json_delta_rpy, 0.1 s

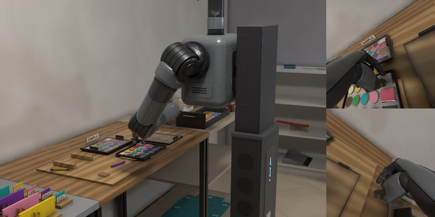R 511 -386 131, 1 -1 -100, 100 -9 1, 16, tips 17 30 124, 25 63 124, 6 63 124, -13 40 67. L 465 -110 42, 0 0 -100, -94 -34 0, 0, tips 16 -37 124, 25 -61 125, 6 -45 63, -14 -42 56. Base. Camera -609 1496 611, 50 -84 -21, -86 -51 -1

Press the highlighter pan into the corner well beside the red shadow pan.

{}
